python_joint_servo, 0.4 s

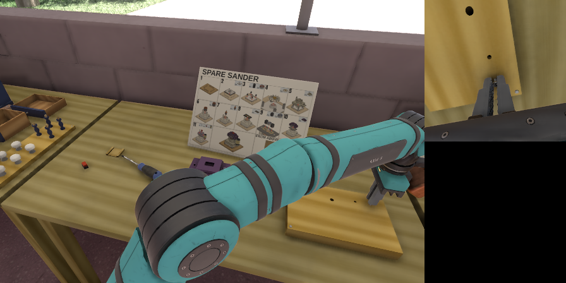R joints 39 28 69 0 83 41, 738 -548 897, 0 0 -100, 98 17 0, 8. Camera 138 -316 1434, 73 32 -60, 41 -91 1
arm.servo_j([0.681, 0.485, 1.203, 0.006, 1.447, 0.715])
arm.gripper.move(0.008)

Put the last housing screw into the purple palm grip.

arm.servo_j([0.672, 0.462, 1.146, 0.005, 1.526, 0.725])
arm.gripper.move(0.000)
